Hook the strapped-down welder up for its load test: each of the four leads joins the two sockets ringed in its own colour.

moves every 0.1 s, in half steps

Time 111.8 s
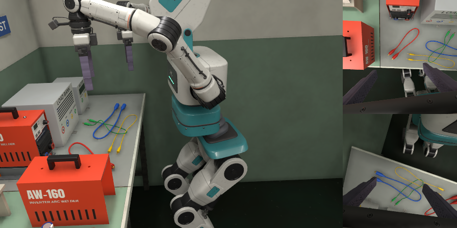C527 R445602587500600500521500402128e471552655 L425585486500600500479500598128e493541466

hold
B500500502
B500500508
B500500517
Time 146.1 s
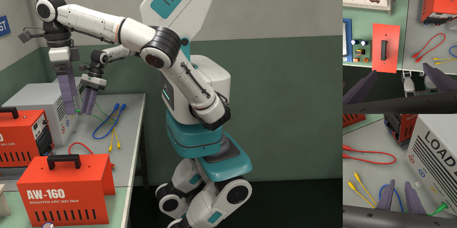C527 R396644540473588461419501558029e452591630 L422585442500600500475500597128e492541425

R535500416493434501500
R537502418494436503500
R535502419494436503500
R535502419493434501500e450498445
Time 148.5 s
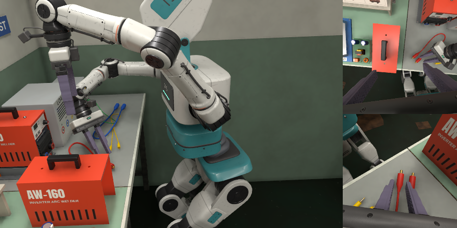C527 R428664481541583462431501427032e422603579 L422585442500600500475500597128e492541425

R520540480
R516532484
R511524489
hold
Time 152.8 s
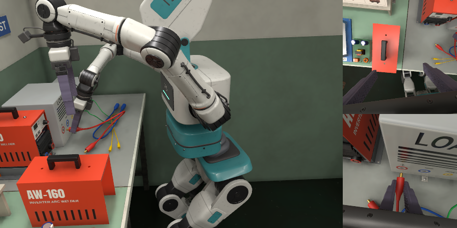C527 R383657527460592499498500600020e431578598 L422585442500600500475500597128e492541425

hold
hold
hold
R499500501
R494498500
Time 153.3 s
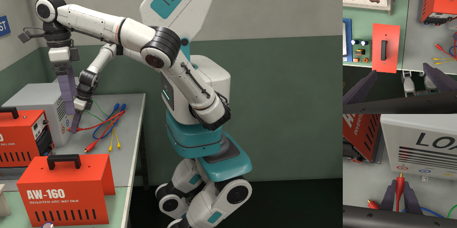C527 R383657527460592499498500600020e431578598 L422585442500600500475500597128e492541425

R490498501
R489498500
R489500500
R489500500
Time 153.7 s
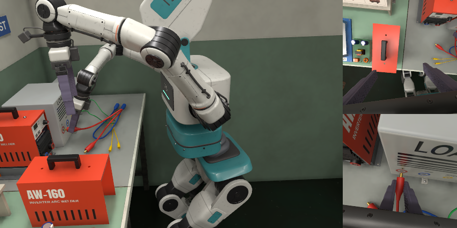C527 R380657527460592499498500600020e431579597 L422585442500600500475500597128e492541425

R489500500
R489500500
R489500500
R486496500
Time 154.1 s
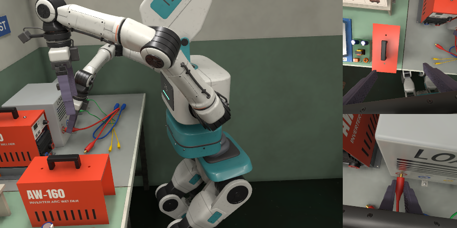C527 R378657527460592499498500600020e430579596 L422585442500600500475500597128e492541425

R486496500
R484496499
R483496500
R480498500
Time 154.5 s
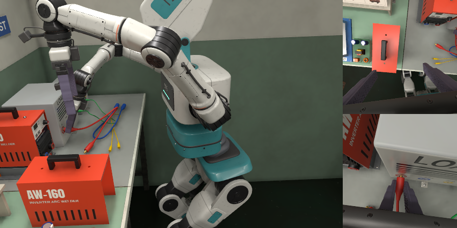C527 R377657527462592500498500600020e430580596 L423585442500600500475500597128e492541425

R477498500
R475498500
R475498500
R469498500
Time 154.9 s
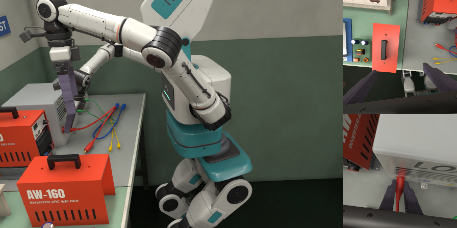C527 R376657527462592500498500600020e430580595 L423585442500600500475500597128e492541425

R466498500
R460498500
R497504500500500500500
hold
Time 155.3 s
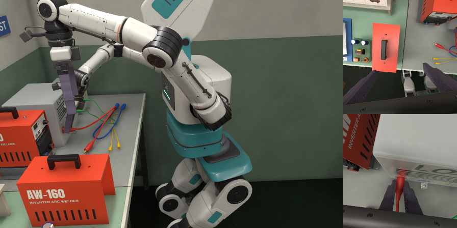C527 R376657527463593500498499600020e430580595 L423585442500600500475500597128e492541425

hold
hold
hold
hold
R500504500
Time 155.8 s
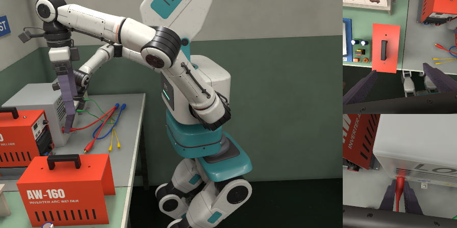C527 R376657527463593500498499600020e430580595 L422585442500600500475500597128e492541425

R503504500
R504504499
hold
hold
R500500500500500500500
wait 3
R500500500500500500514
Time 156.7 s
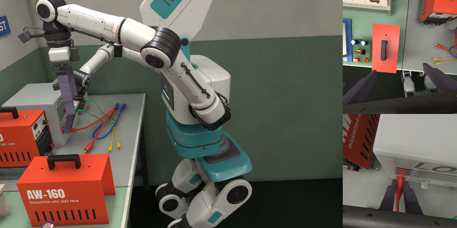C527 R376657527462593500498499600020e430580595 L422585442500600500475500597128e492541425

hold
hold
hold
R506494500
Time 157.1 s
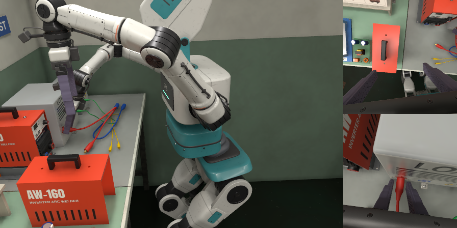C527 R376657527462593500498499600034e430580595 L422585442500600500475500597128e492541425

R514482500500500497500
R525462500500498497500
R538440496500490497500
R548438489501476496500
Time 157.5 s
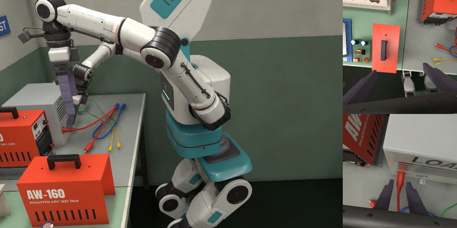C527 R381649527464593498495500600034e432577598 L422585442500600500475500597128e492541425

R548464480501454493500
R544492476501440490500
R542504474501434487500
R542506474504434487500e499510504
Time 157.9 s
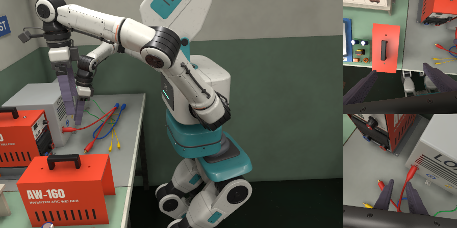C527 R392645522473595486454500589034e434577602 L422585442500600500475500597128e492541425

R542506474507434490500e496506496
R541504476506434492497e493506490
R538504479506438492500
R532504484507448493500
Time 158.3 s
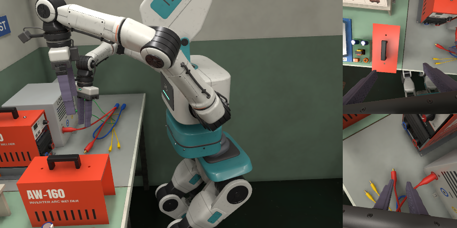C527 R401646517488598481418501557034e432579601 L422585442500600500475500597128e492541425

R523504489506462497500
R516502493504476499500
hold
hold
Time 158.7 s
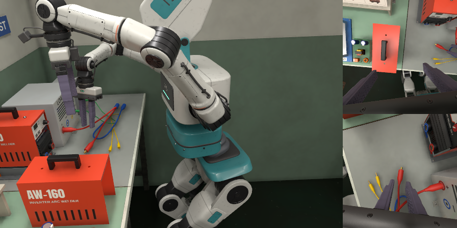C527 R405646515493598483408501539031e431579598 L422585442500600500475500597128e492541425

hold
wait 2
R497518497500500500503
R494540492500502500506
R491564486
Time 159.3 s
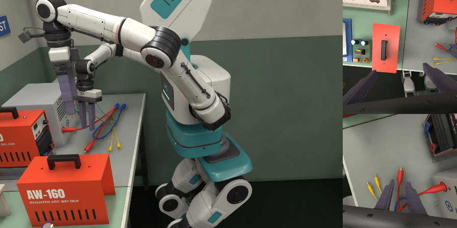C527 R404650514493598483408501540031e430581598 L422585442500600500475500597128e492541425

R491576486501502501500
R494566489
R497546492
R499524496
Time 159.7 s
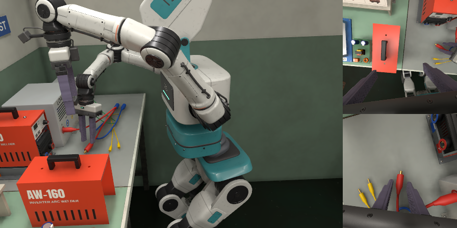C527 R403664512493598484409500541037e427587594 L422585442500600500475500597128e492541425

R499506499500500500500
hold
R500500500
R500502500500500500495
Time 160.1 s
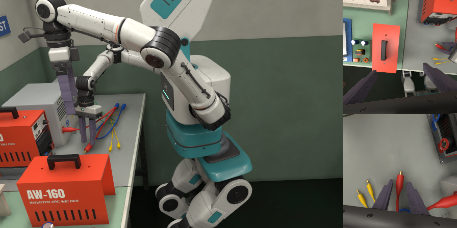C527 R403665511493598484409500541037e427587594 L422585442500600500475500597128e492541425

R499512499496500501500
R499522496493500504500
R499528496
R499528496e497506494
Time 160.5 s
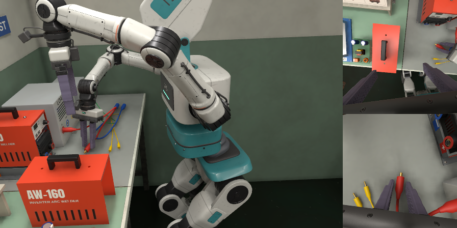C527 R402670511491598481409500541032e427590595 L422585442500600500475500597128e492541425

R499518496
R499506499
hold
R500500500499500499468
hold
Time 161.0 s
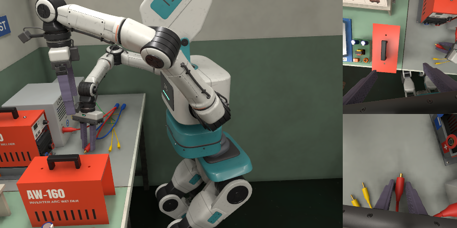C527 R402672510492598481409500541032e427590594 L422585442500600500475500597128e492541425

R500500500500500500500
hold
hold
hold
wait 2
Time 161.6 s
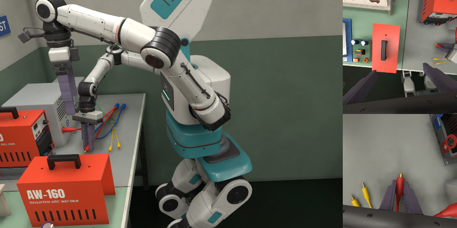C527 R402672510492598481409500541020e427590594 L422585442500600500475500597128e492541425

R503484503500504500500
R503466506500510500500
R497446503499526501500
R490438493494540503500
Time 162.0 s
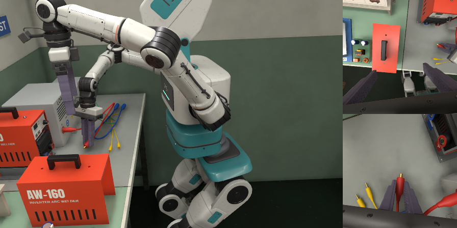C527 R402665511489598481413500550020e428587596 L422585442500600500475500597128e492541425

R483454480494552506500
R474476469493560507500
R470488462493562510500
R470492462493562510500e491476443
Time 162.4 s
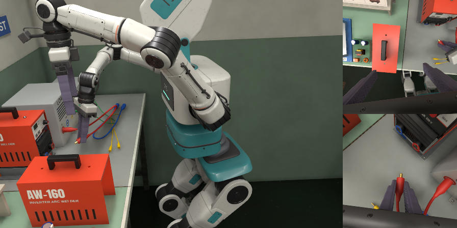C527 R397658505476596483442500582020e427582589 L422585442500600500475500597128e492541425

R472494463494562511500
R472494463496560513500
R466496469497556511500
R460498475497548511500
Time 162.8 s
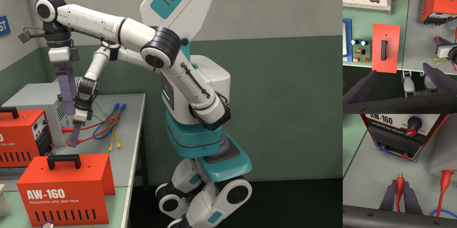C527 R390657497463593494484499599020e426578573 L422585442500600500475500597128e492541425

R462502485499530507500
R466504494500512503500
R479504499
hold
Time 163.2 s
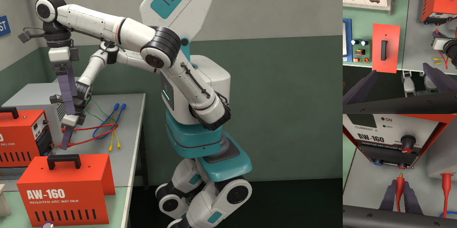C527 R383658495459591499498500600020e425580567 L422585442500600500475500597128e492541425

hold
hold
R500498500499502501500
R494498500499502504500
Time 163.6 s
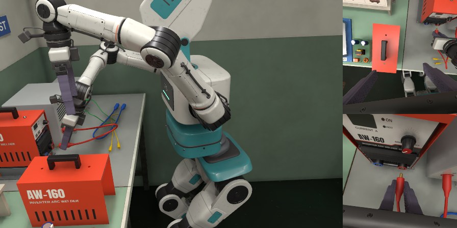C527 R383658494459591499498500600020e425580567 L422585442500600500475500597128e492541425

R492498500500502508500
R489498500
R489500500500502503500
R489500500
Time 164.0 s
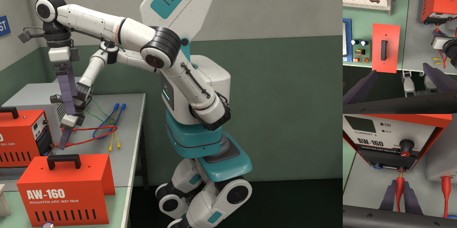C527 R381657495455589500499500600020e425580567 L422585442500600500475500597128e492541425

R489500500
R490500499
R490500499
R489498500
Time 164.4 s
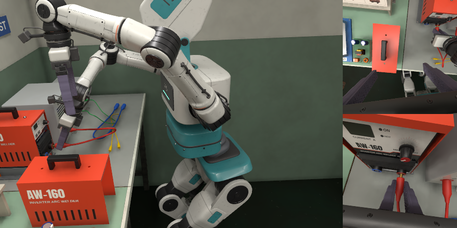C527 R379658494455589499499500600020e425580566 L422585442500600500475500597128e492541425

R486498500
R483498500
R482498501
R479498501
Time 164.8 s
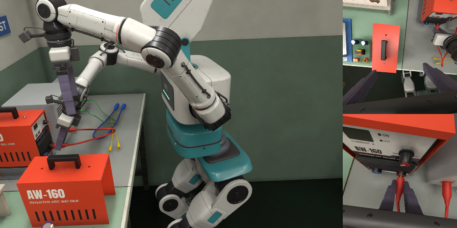C527 R377657494456590500499500600020e425581566 L423585442500600500475500597128e492541425

R476498501
R472498500
R467500501
R469498500
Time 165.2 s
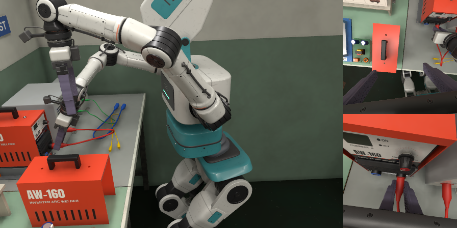C527 R376657494457590500499500600020e425581565 L423585442500600500475500597128e492541425

R465498501
R460498500
R497504500500500500500
hold
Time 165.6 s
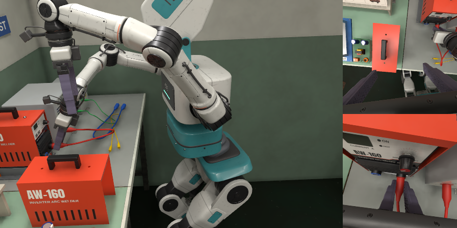C527 R376658494458591500498499600020e425582565 L423585442500600500475500597128e492541425

hold
hold
hold
hold
R500504500
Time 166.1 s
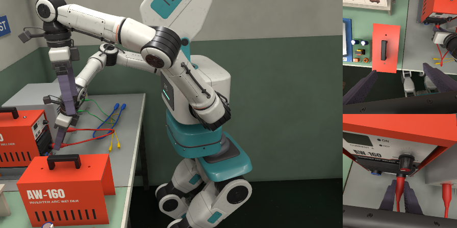C527 R376658494457590500498499600020e425582565 L422585442500600500475500597128e492541425

R504504499
hold
hold
R504504499500500497514
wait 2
